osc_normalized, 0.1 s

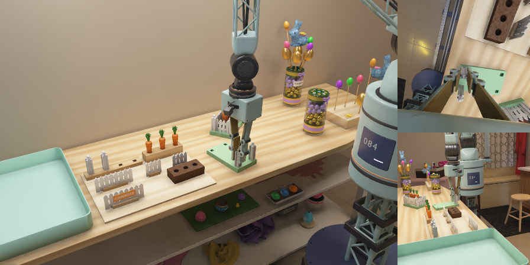R 504 -273 825, 0 0 -100, 17 -99 0, 19. Base. Camera 1193 645 1543, -43 -76 -48, -87 50 0

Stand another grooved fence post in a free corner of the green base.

[0.000, -0.001, 0.002, 0.000, 0.000, 0.000, 0.66, 0.000, 0.000, 0.000]
